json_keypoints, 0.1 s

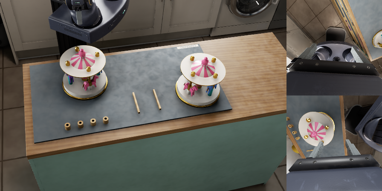R 190 -395 325, 0 0 -100, -56 83 0, 70. L 304 56 423, 0 0 -100, 0 -100 0, 110. Base. Camera 919 -1418 1276, -24 60 -76, 90 42 6
{"right": {"points": [190.4, -394.5, 444.9, 215.8, -432.2, 325.1, 165.1, -358.0, 324.7]}, "left": {"points": [303.8, 55.4, 543.0, 303.6, -9.5, 422.9, 303.6, 120.5, 423.1]}, "base": [0.0, 0.0, 0.000]}

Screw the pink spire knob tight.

{"right": {"points": [182.5, -383.3, 449.3, 207.5, -420.4, 329.2, 156.9, -346.0, 329.4]}, "left": {"points": [303.5, 55.8, 543.0, 303.4, -9.2, 423.0, 303.4, 120.8, 423.0]}}
